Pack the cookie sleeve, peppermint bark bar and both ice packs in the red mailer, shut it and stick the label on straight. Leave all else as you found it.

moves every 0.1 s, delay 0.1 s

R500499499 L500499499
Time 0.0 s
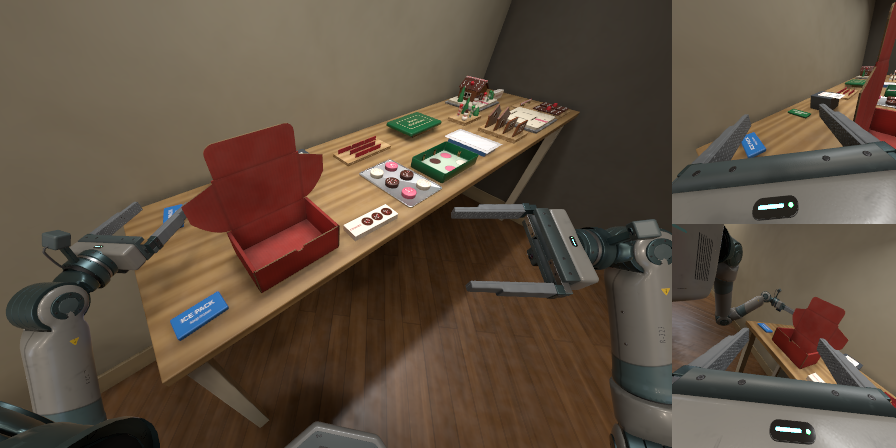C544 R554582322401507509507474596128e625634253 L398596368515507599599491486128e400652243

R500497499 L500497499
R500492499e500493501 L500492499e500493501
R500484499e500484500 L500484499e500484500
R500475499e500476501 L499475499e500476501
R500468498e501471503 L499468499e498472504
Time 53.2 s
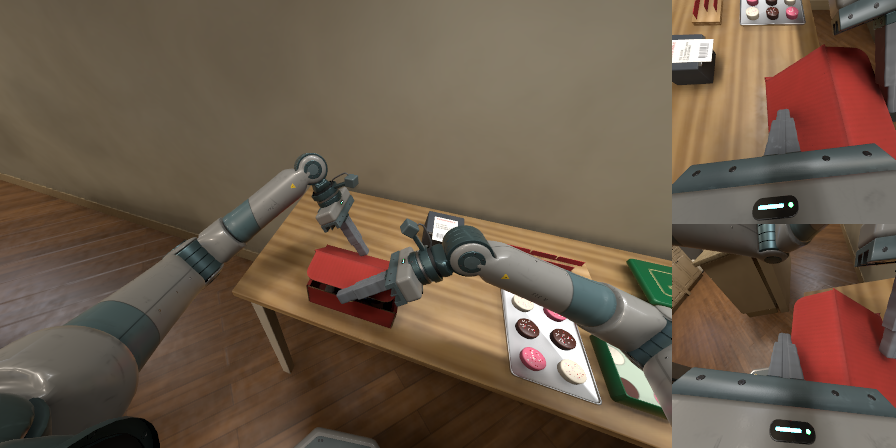C544 R503625322420559501530539587000e632602286 L521633360551581471468487406000e422611333

R507523521512500496500
R509515524512501496500
R509508527511501497500 L499502496500501500500
R508501527510500498500 L499503494500501500500
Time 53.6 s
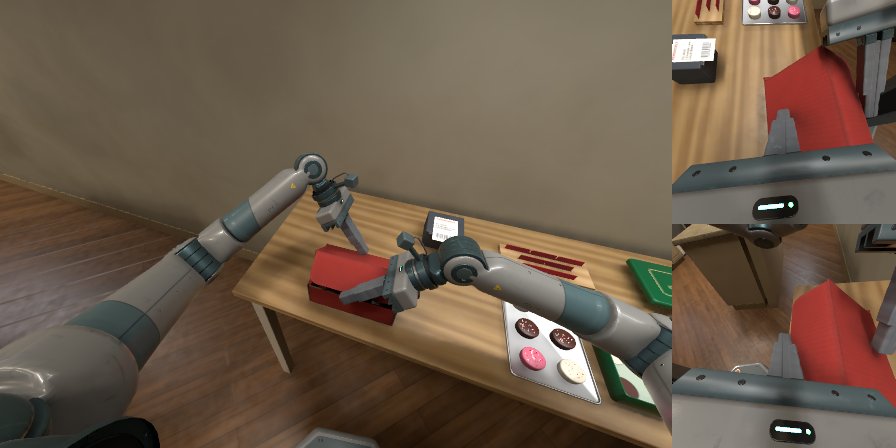C544 R505632326423563509532525591000e632605284 L521633361551581472468488406000e422610334

R507498526509499500500 L498505492500501500500
R505497521511499501500 L497508490500501500500
R503498516513498500500 L497512488500502501500
R501500511517498499500 L496516487500502501500
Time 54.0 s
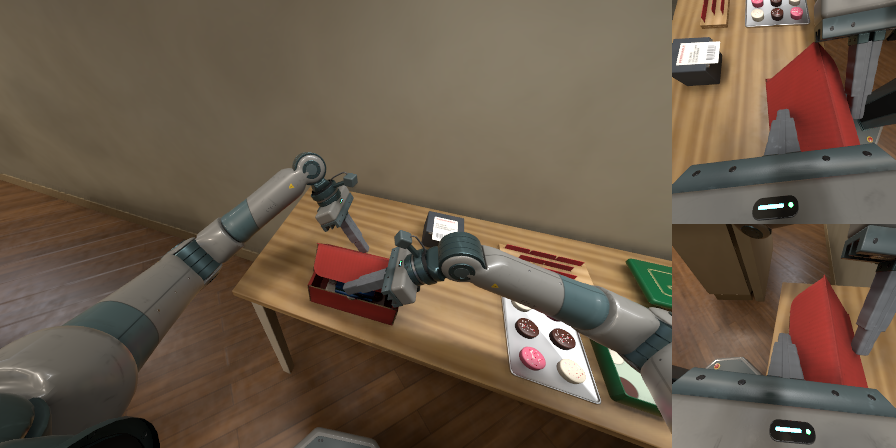C544 R507633333428567519534511593000e632603286 L521632362553581475469492405000e421611334

R500501507520498498500 L496519486500502502500
R498502503523498497500 L496521486500502502500
R497501500523499497500 L496523485500502502500
R497500499522500497500e499517485 L496524486500502502500
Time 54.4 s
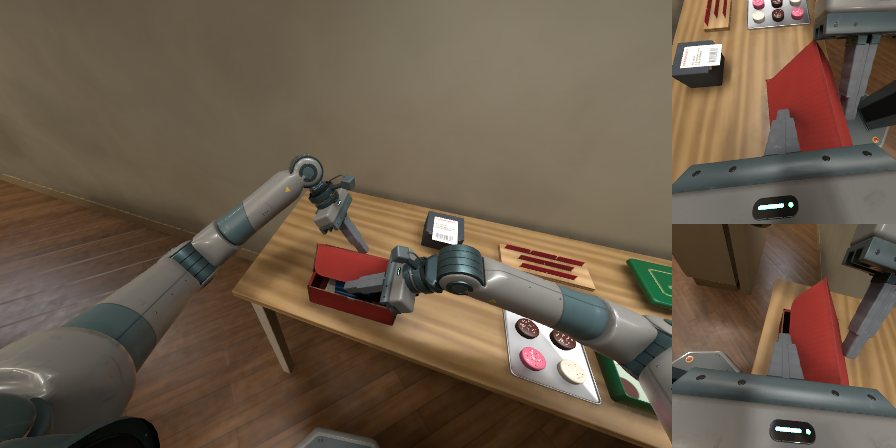C544 R508635334432566530532490594000e631607283 L521632360554581478469495405000e419612332

R498501498518501498500 L497523489501502502500
R499500499512501499500 L498520491
L499518493500501502500
R500496501503500500500
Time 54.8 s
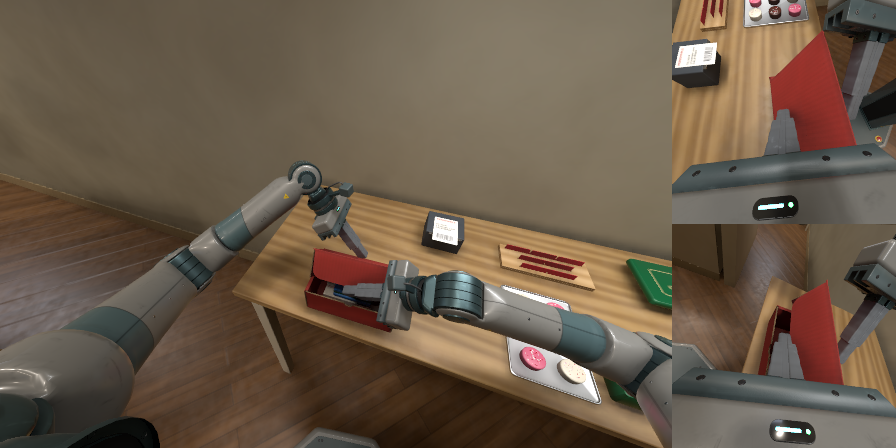C544 R507637333434562543531470590000e630612279 L520635359555581479468497405000e418614331

hold
hold
L498512492
L498510492
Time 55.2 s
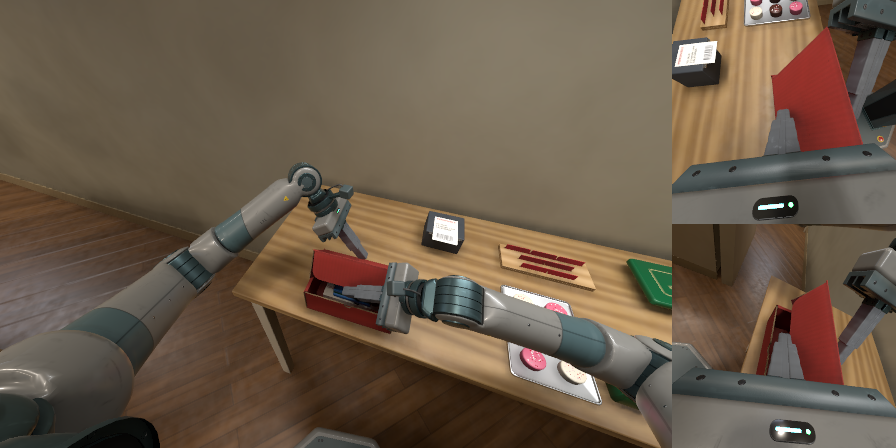C544 R507637333434561544530469590000e630613278 L520636359555581480469498405000e417614330

R500496502 L499507494
R499495496500499502500 L499505496499501501500
R498493485497496505500 L500503497
R500490473494493507500 L500502497
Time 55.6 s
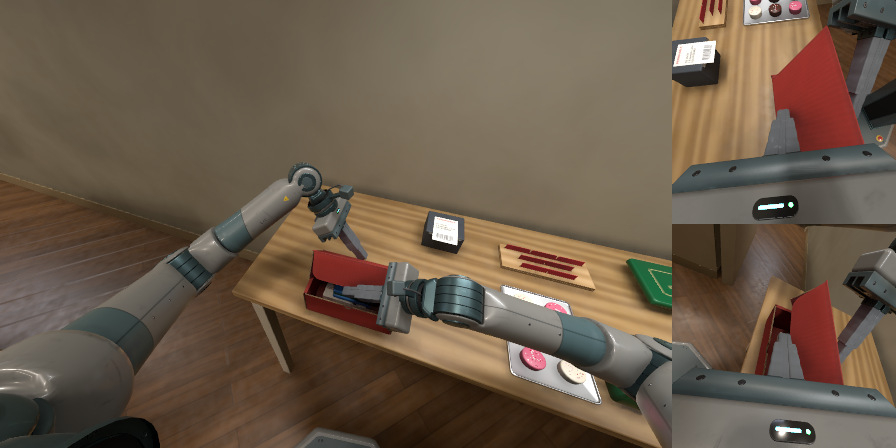C544 R507637332434562543530468590000e630612279 L520636359555581479468497405000e417614330

R505490465491491508500
R519490464491491508500 L500503497500500500500
R536493467492492507500e546461466
R551495471493493506500e554450456
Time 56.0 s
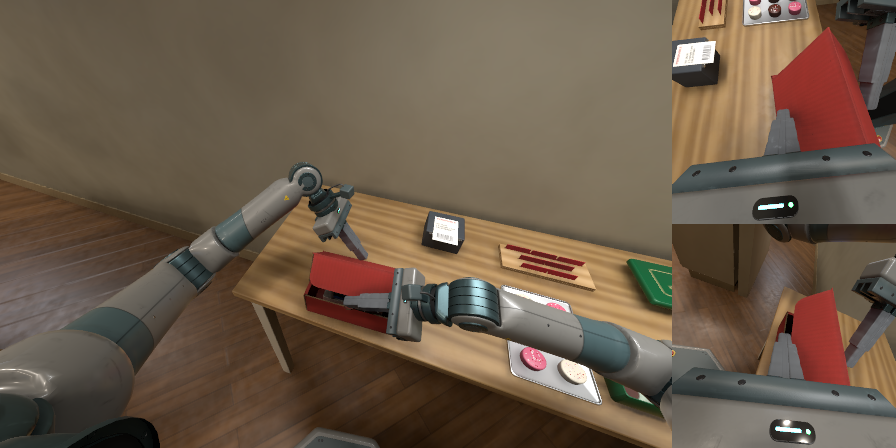C544 R508634323426559533524478595000e637608274 L520636358555581479468497405000e418614330

R561497474493493506500 L500502498
R565495481496493504540
R567494491501492500540
R561492506509490495540
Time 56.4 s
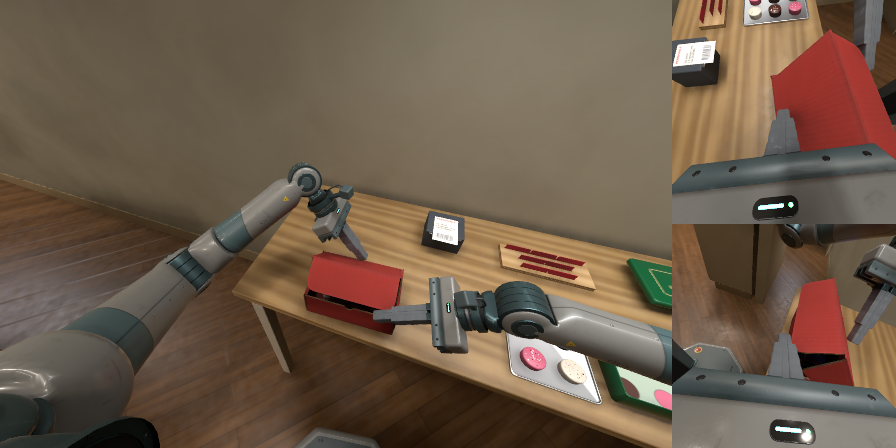C544 R525633314420557522517486598002e653592259 L520636358555581479469497405000e417614330

R550491521517488490516
R538491532522487486500
R530491540525487484500
R526491542526488483500
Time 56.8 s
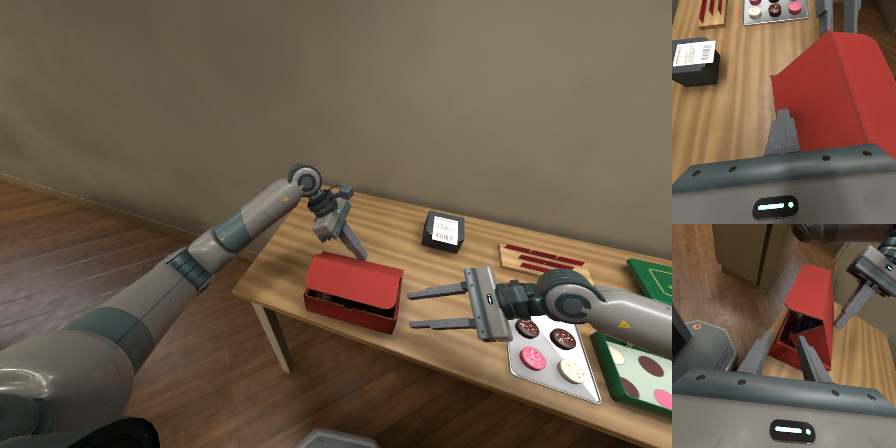C544 R543631319423560521504472596049e660581250 L520636358555581479469497405000e417614330

R523491542526488483500e498491515
R515492538522490486500e496493518
R501494530516493489500
R492497520509496494500
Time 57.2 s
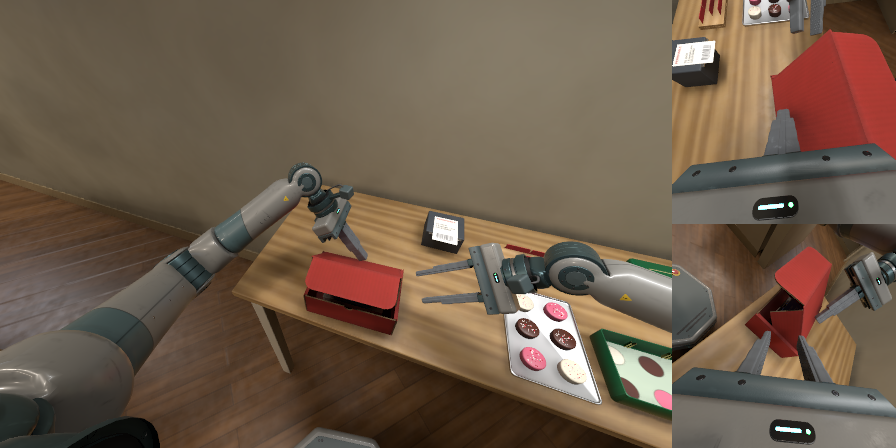C544 R551628332431566529484447583049e659578254 L520636358555581479468497405000e417614330

R490498510
hold
R498499500
hold
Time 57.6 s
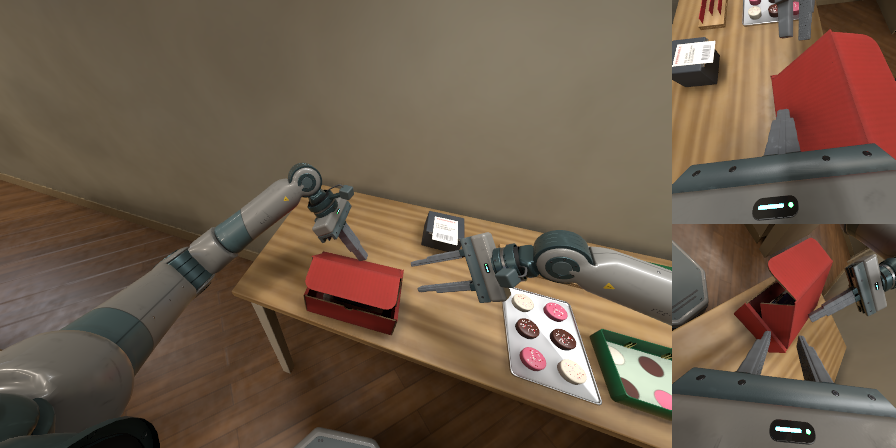C544 R549628337433568532478442578049e658578259 L520636358555581479468497405000e417614330

hold
R492501499502500499500
R484503499504499499500
R477504498505498498500
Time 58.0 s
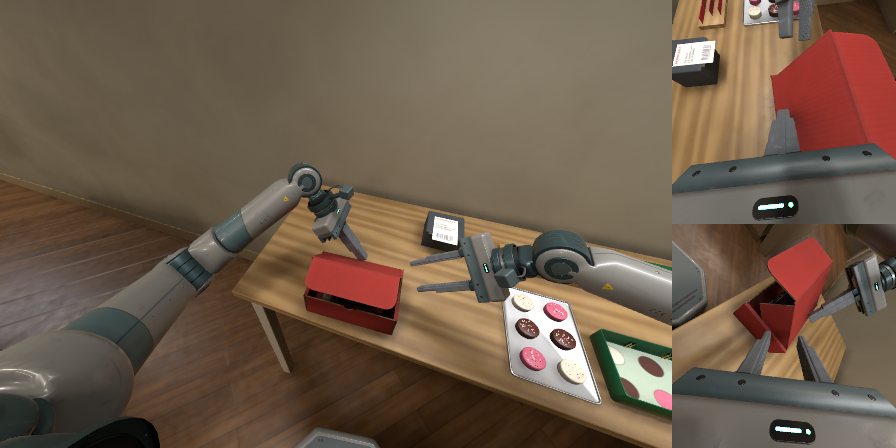C544 R548628338434568532478441578049e657579260 L520636358555581479468497405000e417614330

R475505498505498498500
R478506496504499499500
R482507495503499499500 L500500499
R488508494506500499500 L500494498499500501500
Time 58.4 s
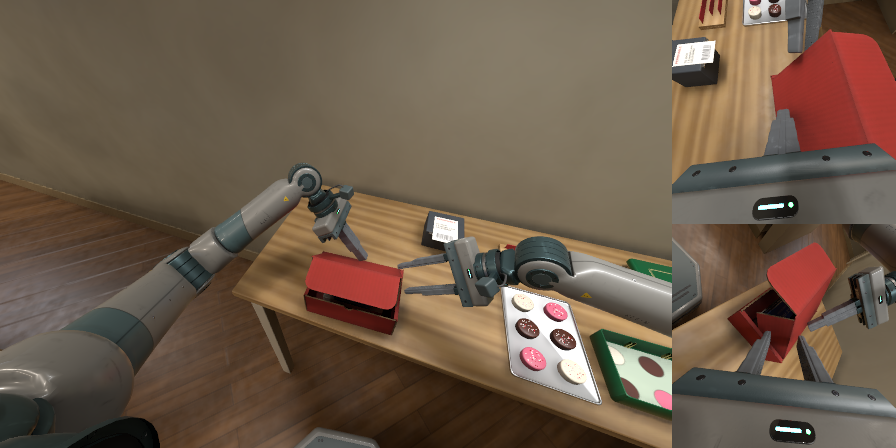C544 R541630337434567534475438574049e655582264 L520636358555581479468497405000e417614330

R492508493509500497500 L500486496498500501500
R496509493511500497500 L498479487495499502500e506494506
R497508493511500497500 L496476478494498503500
L494482474494498503500
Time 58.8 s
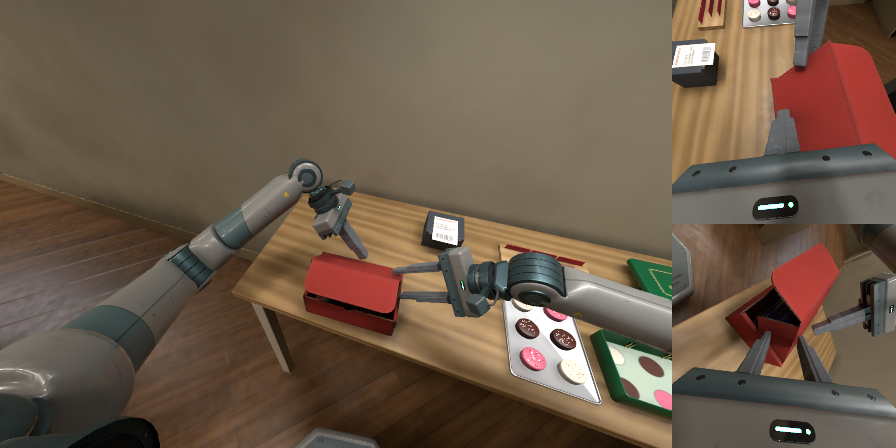C544 R539633335436565541474432568050e653586263 L520632356553581477469493405000e418613331

R500502497 L494490476495499502500
R506492499498501500500 L495500481
R512482499492503502500 L496506486499500500500
R515467498483507505500 L497506492
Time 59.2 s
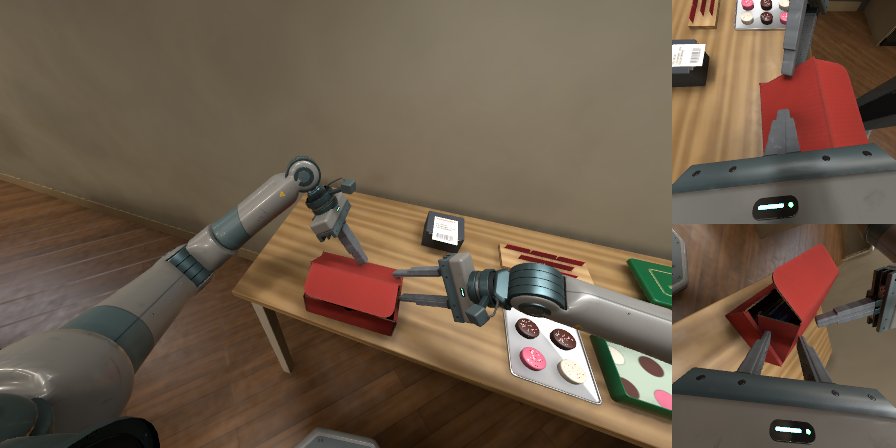C544 R540633335437564543474430566049e654588261 L519629349552581473471488405000e417613331

R513456495474511509500e508465507
R503453490467514511500e503468515
R491457485463516513500e498476520
R471471477461516513500e489490530
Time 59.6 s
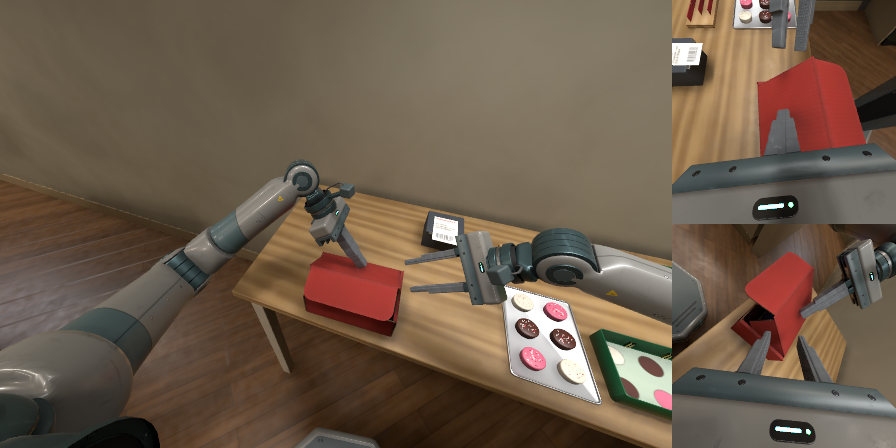C544 R543620333435569532489450586049e656579262 L518630348552581474471488405000e416614329

R454484471460516513460
R441495467460516513460
R436500465461516513468
R437503466463516513500
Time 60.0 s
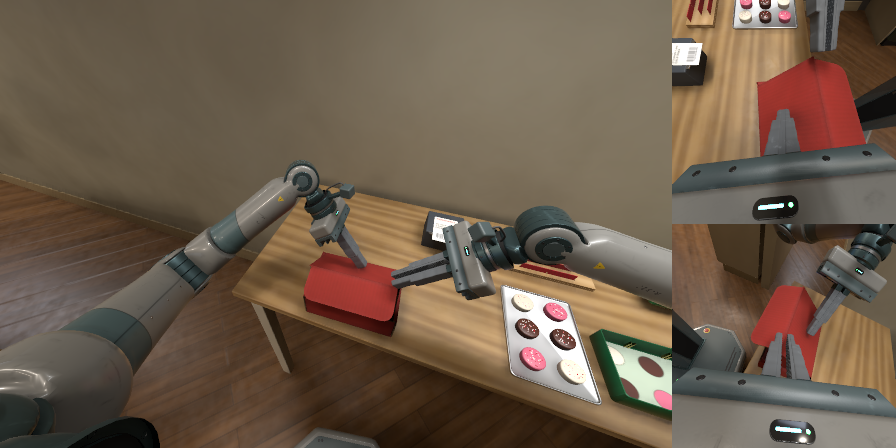C544 R529615325429569514511492599008e652577272 L518630348552581474471488405000e416614329

R440505468467515512500
R447513473474512509500e473529524
R455521478481508507500e474529518 L499500498
R465526484489505504500
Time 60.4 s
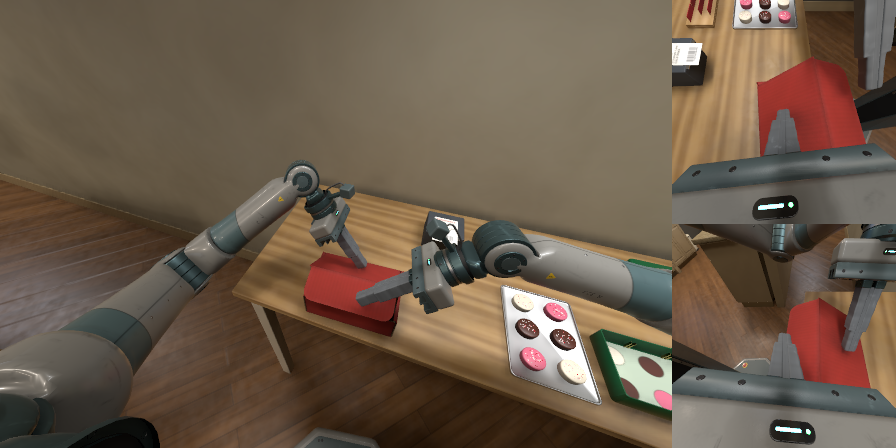C544 R510617315422562502526529592000e643586283 L518630348552581474471488405000e416614329

R475526489
R486518493498501501500
R493510496
hold
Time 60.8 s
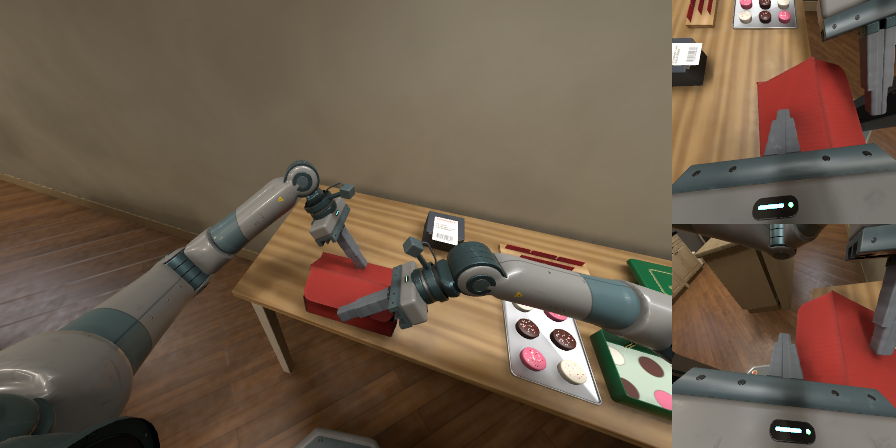C544 R503625312420560500527536589000e637594286 L518630347552581474471488405000e416614329

hold
hold
hold
R501507503502501499500
R502515508504501499500
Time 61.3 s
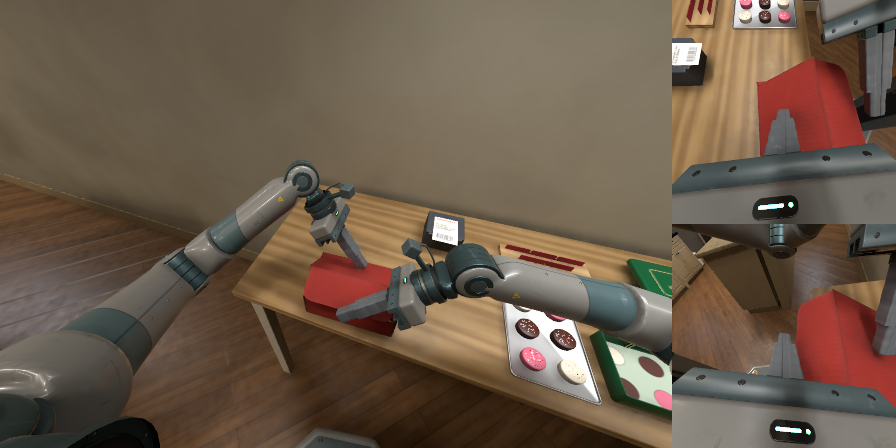C544 R502626312420560500527536589000e636595286 L518630347552581474471488405000e416614329

R504522513506501498500
R505523517508501497500
R506518521511500496500
R507511524513500496500
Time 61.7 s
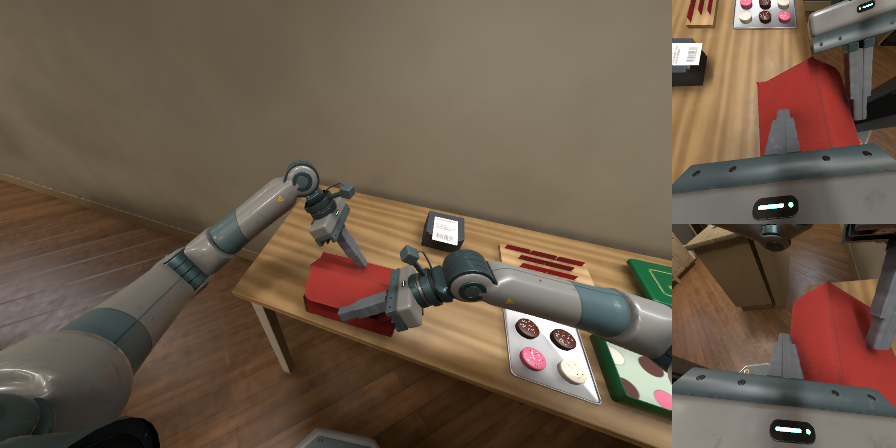C544 R504633316421561505529530591000e636597284 L518630348552581474471488405000e416614329

R507501525511500497500 L499502497500501500500
R507495524508500498500 L500504495500502500500
R506491521507501498500 L499506494
R505491516509501497500 L499507493501501500500
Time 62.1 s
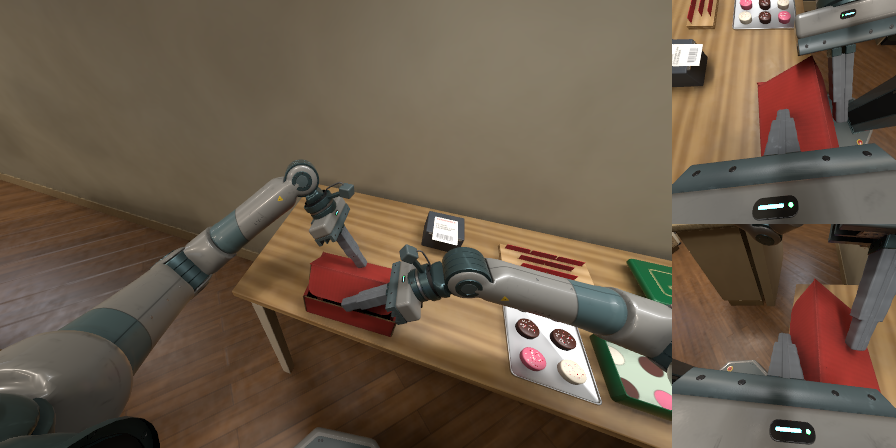C544 R506634323423563511529519594000e636598284 L518631348552581474470489405000e416614329

R504494511513501496500e501495502 L499507494
R502497507517500495500 L499507494502500500500
R501500503521500494500 L499508494502500500500
R500502501523500493500 L499509494502501500500
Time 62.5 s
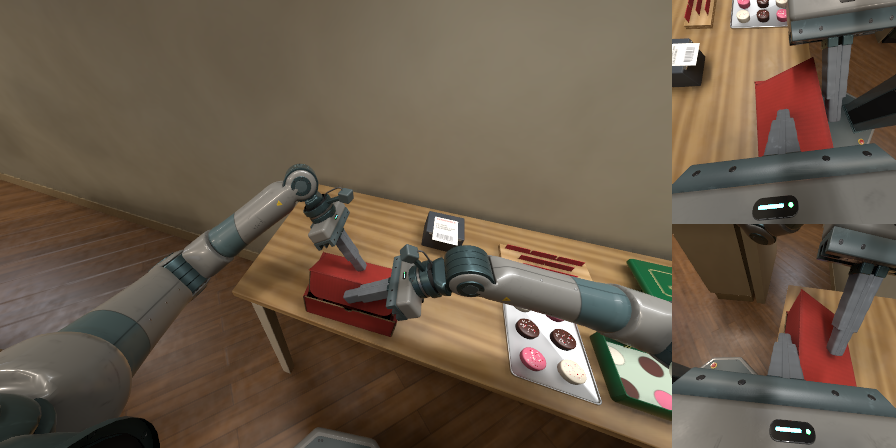C544 R507633327426564520530505595000e637596285 L518632346553581475470490405000e415615328

R499504498523500493500 L499510494502501500500
R499505497522501493500 L499510494502501500500
R499506496519501495500 L500510495502500500500
R499505496516501496500 L500509495
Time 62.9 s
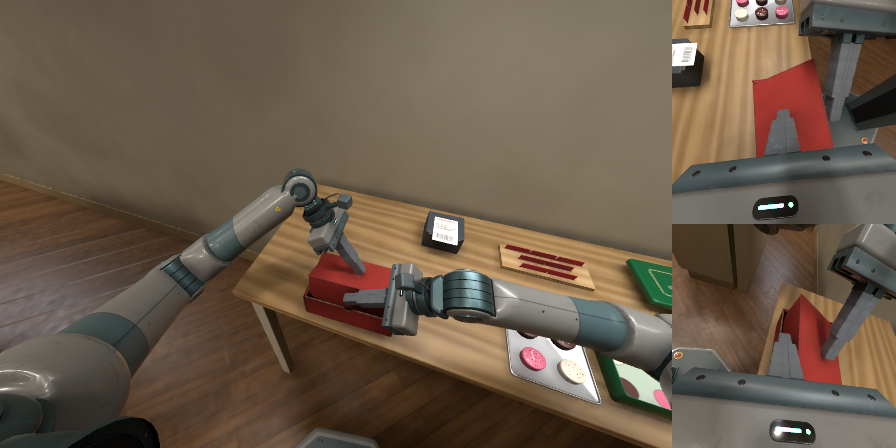C544 R507635326431563535529479593000e635602283 L518634345553582477469493405000e414616327

R499503497511500497500 L500507496501500500500
hold
hold
hold
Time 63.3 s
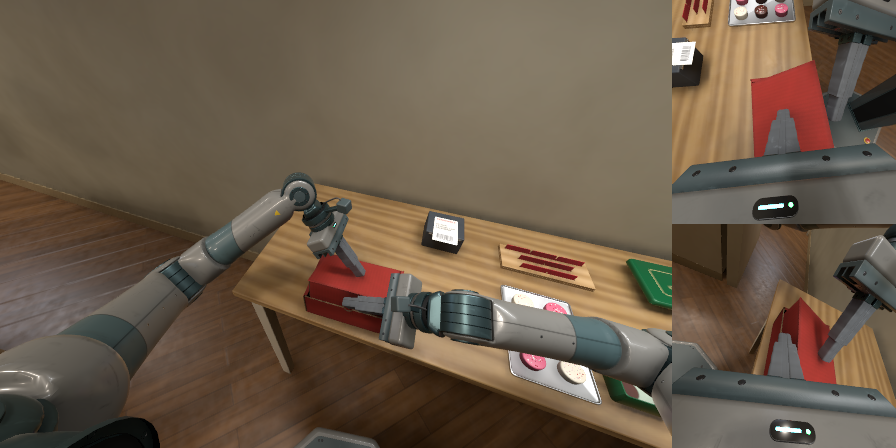C544 R507636325433561543528468590000e634608279 L517635345553582478470494405000e413617326

hold
R503499492496496503500e512486498
R507497484492492506500 L501504498
R511494477488488509500 L500506498501500499500
R512487475485487511532 L500509499503500499500
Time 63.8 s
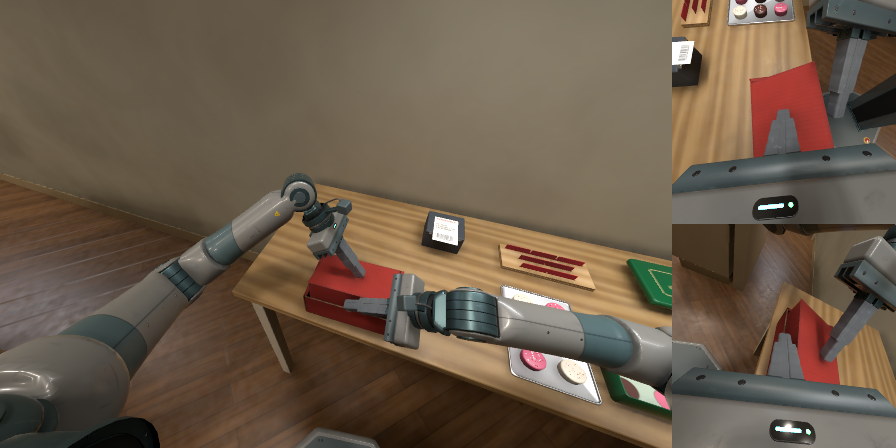C544 R508636322429561536525473593000e636605279 L517636344553582478469494405000e413618326

R510470480484492513500 L499511499504501499500
R506451487483499514500e522460497 L499513500504501499500
R502436493483505514500e517465499 L499513500504500499500
R501429497483509514500e513469499 L499513500503500499500
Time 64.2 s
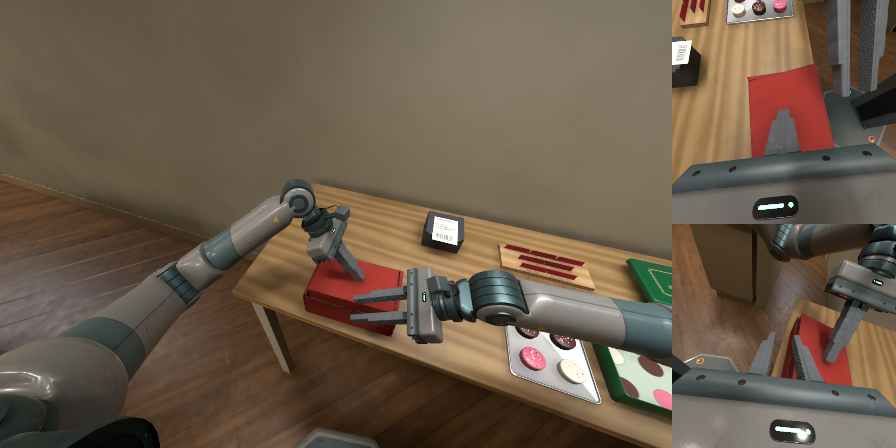C544 R511626317419555521520493598032e645592276 L517639344554582480468497405000e411619324

R507428503482511515500e516470492 L499512500
R516431508481513516500e519471483 L499511500
R530441516480514517500e526472469
R543453523480514518500 L500502500
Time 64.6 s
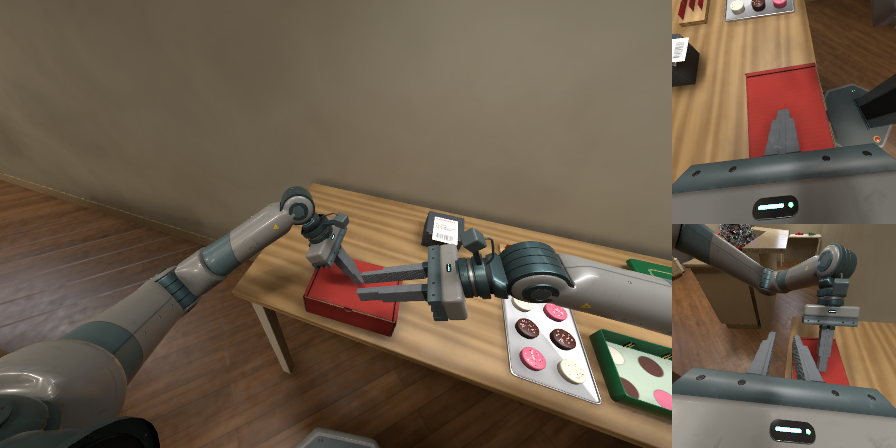C544 R514604318413545521532517593032e650582274 L517643344554582481468499405000e410621322

R553469529481514517500 L499491501
R560481533482513516500 L496480503
R562490534483512515500 L486469512
R563495534484511515500 L473465521
